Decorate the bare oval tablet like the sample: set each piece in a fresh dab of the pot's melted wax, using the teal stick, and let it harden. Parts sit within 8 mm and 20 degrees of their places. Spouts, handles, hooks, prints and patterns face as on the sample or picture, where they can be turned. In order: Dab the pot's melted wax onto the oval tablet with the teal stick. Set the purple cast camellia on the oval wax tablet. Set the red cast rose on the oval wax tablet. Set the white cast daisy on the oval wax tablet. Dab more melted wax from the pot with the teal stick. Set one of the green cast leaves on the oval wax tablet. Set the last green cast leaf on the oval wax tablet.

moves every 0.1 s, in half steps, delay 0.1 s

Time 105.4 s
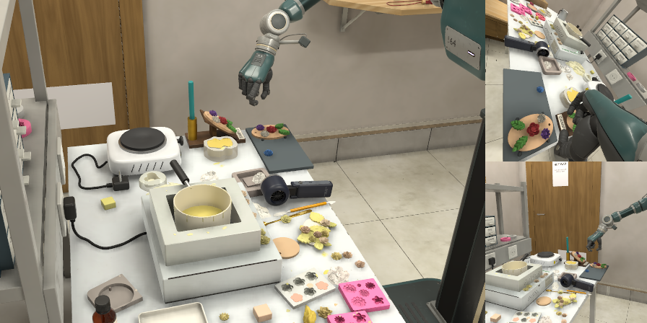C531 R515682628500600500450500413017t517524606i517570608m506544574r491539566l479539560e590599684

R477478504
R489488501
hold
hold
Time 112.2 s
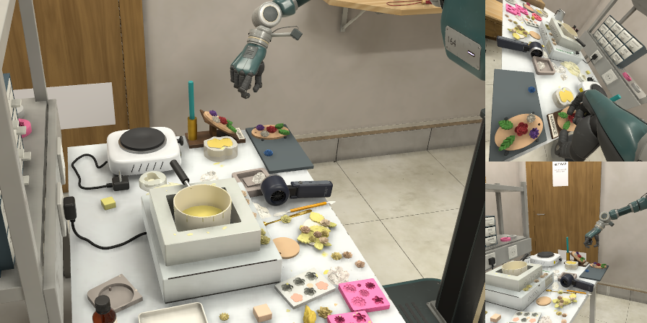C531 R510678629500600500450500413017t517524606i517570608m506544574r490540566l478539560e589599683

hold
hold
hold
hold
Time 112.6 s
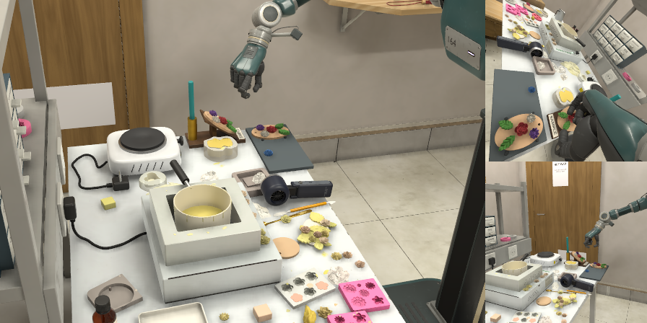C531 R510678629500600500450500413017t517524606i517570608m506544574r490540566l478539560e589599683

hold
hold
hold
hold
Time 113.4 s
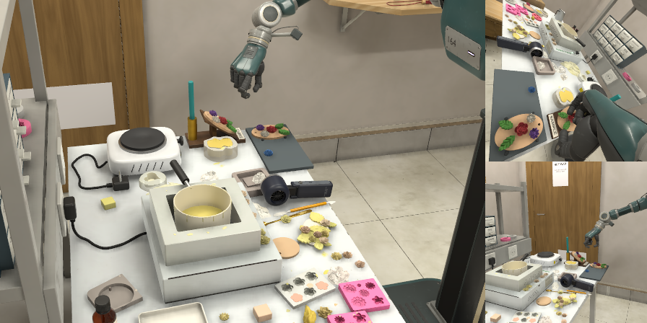C531 R510678629500600500450500413017t517524606i517570608m506544574r490540566l478539560e589599683

hold
hold
hold
hold
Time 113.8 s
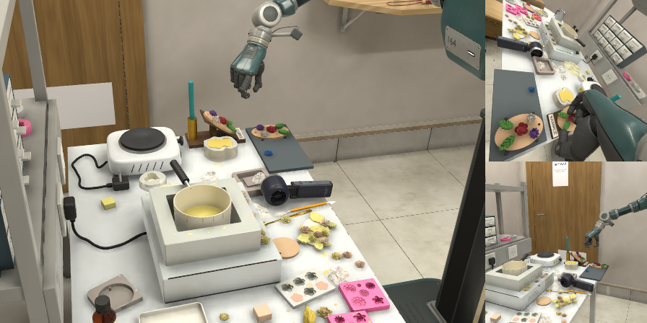C531 R510678629500600500450500413017t517524606i517570608m506544574r490540566l478539560e589599683

hold
hold
hold
hold
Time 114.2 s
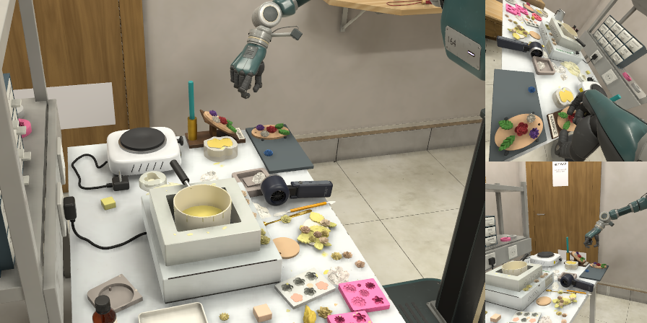C531 R510678629500600500450500413017t517524606i517570608m506544574r490540566l478539560e589599683

hold
hold
hold
hold
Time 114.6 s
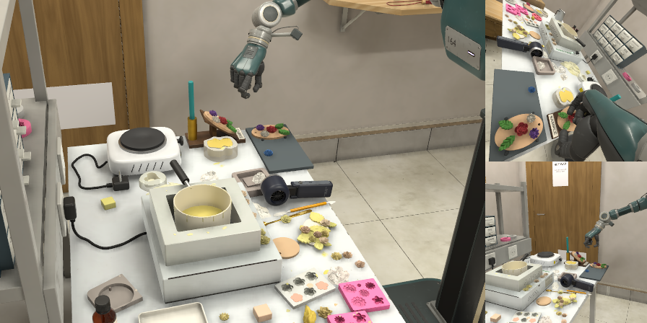C531 R510678629500600500450500413017t517524606i517570608m506544574r490540566l478539560e589599683

hold
hold
hold
hold
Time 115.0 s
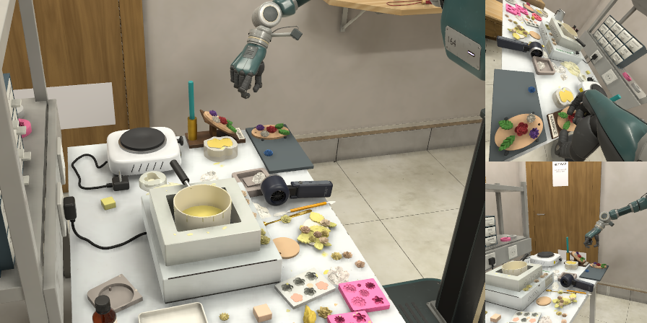C531 R510678629500600500450500413017t517524606i517570608m506544574r490540566l478539560e589599683

hold
hold
hold
hold
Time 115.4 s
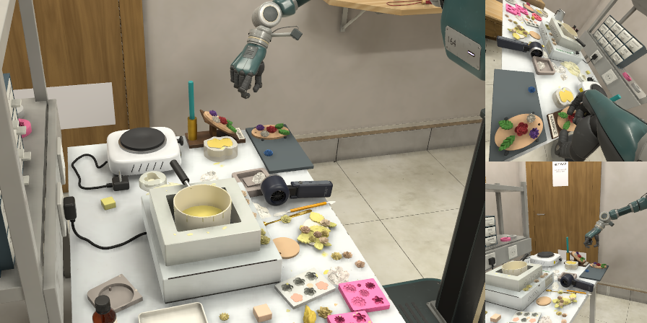C531 R510678629500600500450500413017t517524606i517570608m506544574r490540566l478539560e589599683

hold
hold
hold
hold
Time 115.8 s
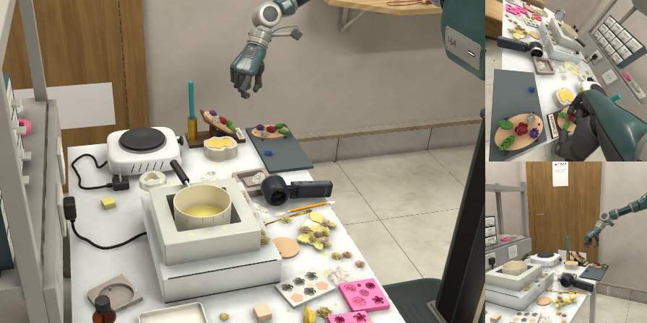C531 R510678629500600500450500413017t517524606i517570608m506544574r490540566l478539560e589599683

hold
hold
hold
hold
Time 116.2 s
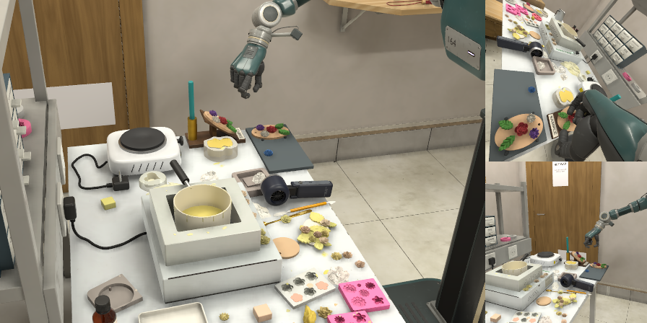C531 R510678629500600500450500413017t517524606i517570608m506544574r490540566l478539560e589599683

hold
hold
hold
hold
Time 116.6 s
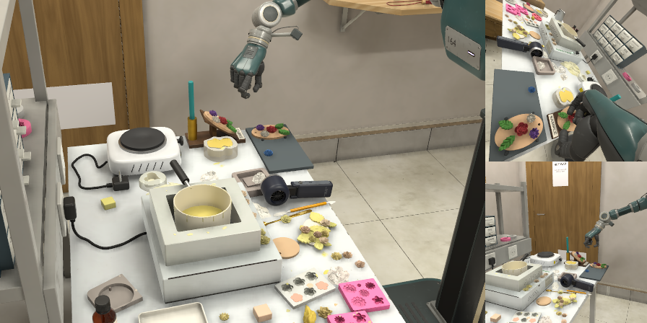C531 R510678629500600500450500413017t517524606i517570608m506544574r490540566l478539560e589599683

hold
hold
hold
hold
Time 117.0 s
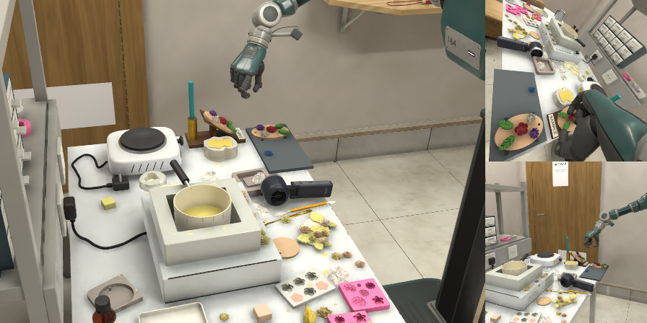C531 R510678629500600500450500413017t517524606i517570608m506544574r490540566l478539560e589599683

hold
hold
hold
hold
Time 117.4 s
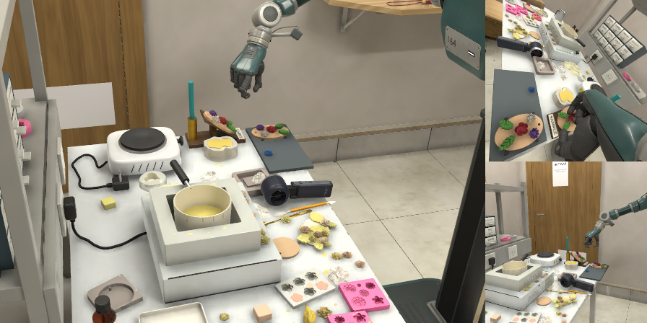C531 R510678629500600500450500413017t517524606i517570608m506544574r490540566l478539560e589599683

hold
hold
hold
hold
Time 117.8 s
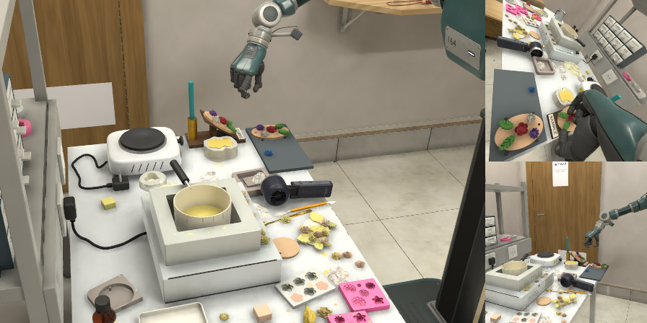C531 R510678629500600500450500413017t517524606i517570608m506544574r490540566l478539560e589599683

hold
hold
hold
hold
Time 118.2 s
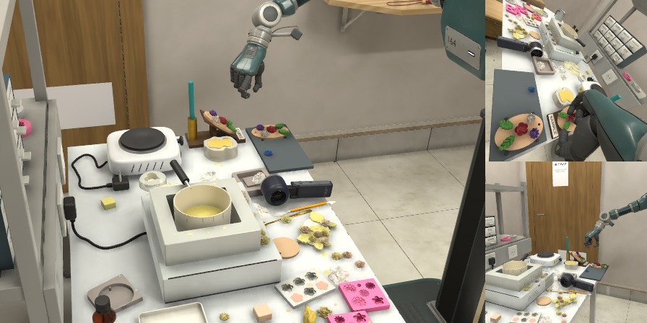C531 R510678629500600500450500413017t517524606i517570608m506544574r490540566l478539560e589599683

hold
hold
hold
hold
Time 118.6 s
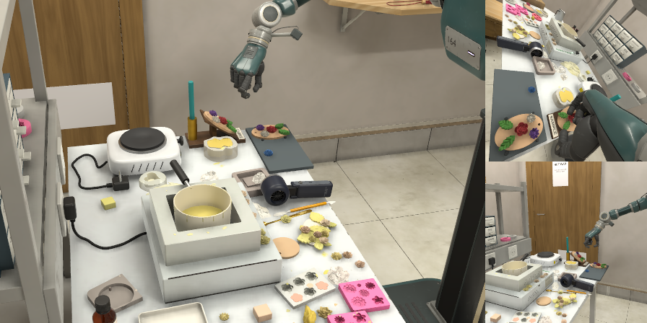C531 R510678629500600500450500413017t517524606i517570608m506544574r490540566l478539560e589599683

hold
hold
hold
hold
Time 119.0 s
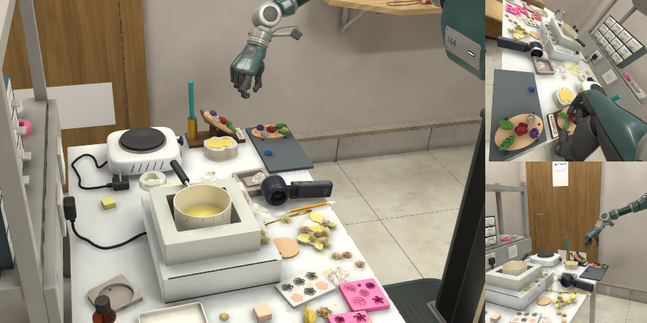C531 R510678629500600500450500413017t517524606i517570608m506544574r490540566l478539560e589599683

hold
hold
hold
hold
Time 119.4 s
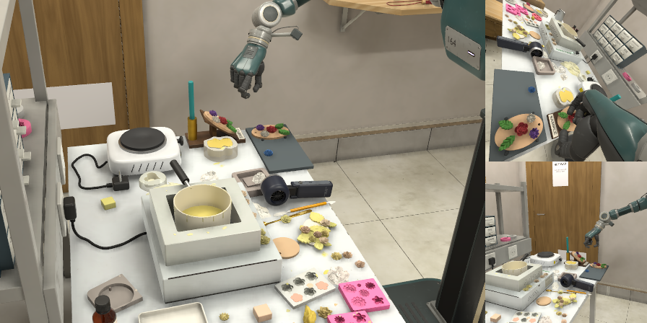C531 R510678629500600500450500413017t517524606i517570608m506544574r490540566l478539560e589599683

hold
hold
hold
hold
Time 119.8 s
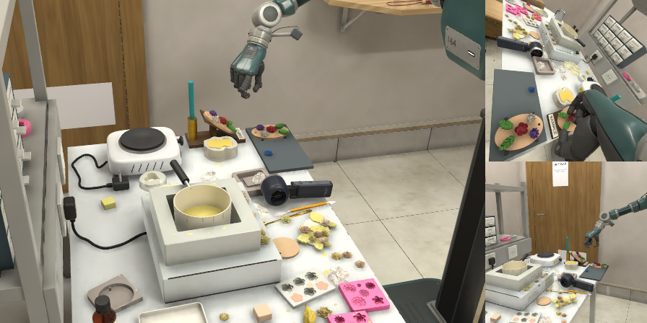C531 R510678629500600500450500413017t517524606i517570608m506544574r490540566l478539560e589599683

hold
hold
hold
hold
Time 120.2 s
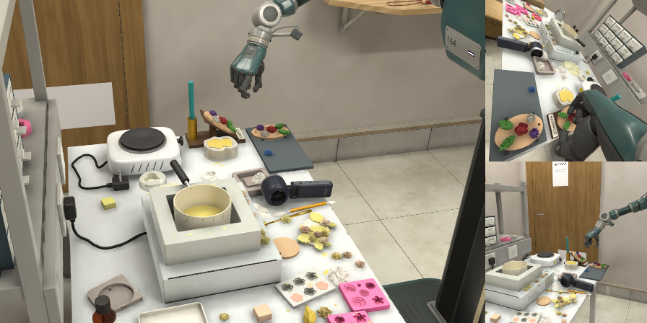C531 R510678629500600500450500413017t517524606i517570608m506544574r490540566l478539560e589599683

hold
hold
hold
hold
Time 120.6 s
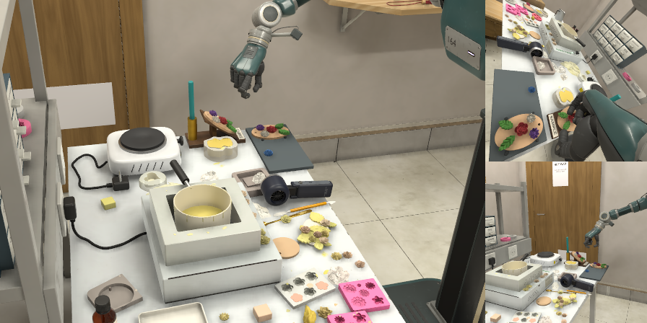C531 R510678629500600500450500413017t517524606i517570608m506544574r490540566l478539560e589599683

hold
hold
hold
hold
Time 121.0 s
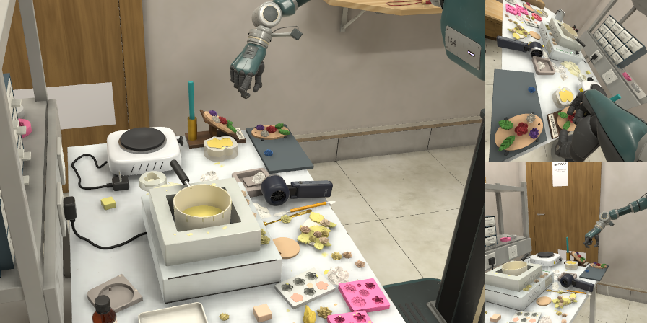C531 R510678629500600500450500413017t517524606i517570608m506544574r490540566l478539560e589599683

hold
hold
hold
hold
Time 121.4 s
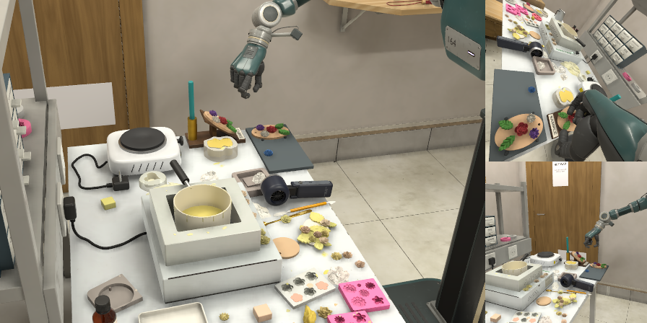C531 R510678629500600500450500413017t517524606i517570608m506544574r490540566l478539560e589599683

hold
hold
hold
hold
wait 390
done
